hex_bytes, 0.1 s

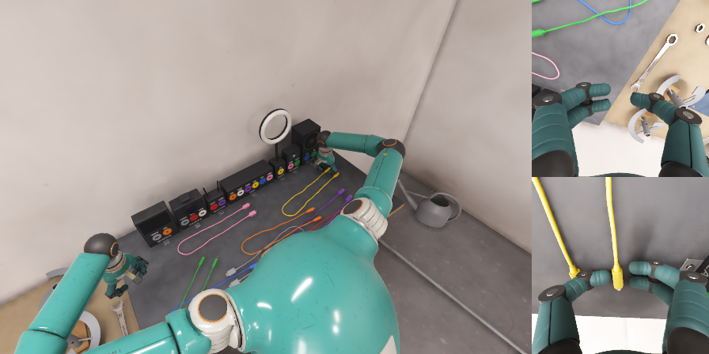R 242 995 984, 13 98 13, -70 -1 71, 23, tips 0 -21 129, 12 18 128, -12 20 131. L -461 819 361, -11 99 6, -52 -1 -85, 24, tips 0 21 130, 12 -20 131, -12 -20 131. Base. Camera 994, -4 72 69, 100 6 0

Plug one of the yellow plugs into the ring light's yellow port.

7FA7FF7D7800800800E0980080E8018007F48018007F3800800800800800800800CE0800800800800800800800800800800800800
